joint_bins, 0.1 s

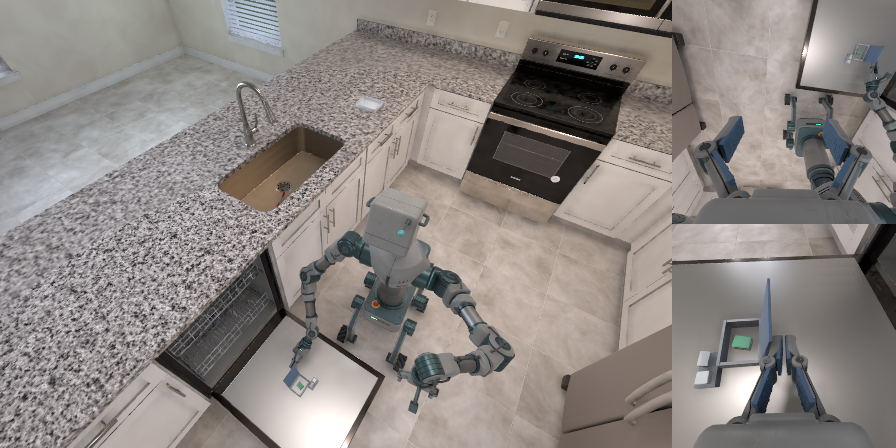R joints 43 37 -64 68 -41 -36 -70, 585 -329 262, 81 -14 -57, -16 -99 2, 3. L joints 138 42 -80 86 107 -115 50, 571 239 918, -1 0 -100, 0 -100 0, 96. Torso joints 66. Base. Camera 930 131 2086, -57 -31 -76, -47 88 0

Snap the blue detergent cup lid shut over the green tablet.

131 124 127 129 133 123 121 17 128 128 128 128 128 128 128 255 128 128 128 128
